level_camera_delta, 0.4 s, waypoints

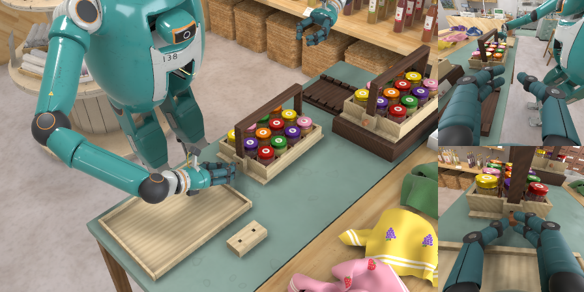R -50 874 930, 72 34 60, 68 -21 -70, 5, tips 0 -11 145, 12 12 147, -12 10 147. L 210 752 1378, -64 24 -73, -75 0 66, 20, tips 0 19 145, 12 -18 147, -12 -18 147. Base. Camera 1711, -5 65 76, 100 8 0

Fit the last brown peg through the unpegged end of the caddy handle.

R503500504500500500495t500504499i500496498m500498499 L500500500500500500501t500500500i500500500m500500500 B500500500
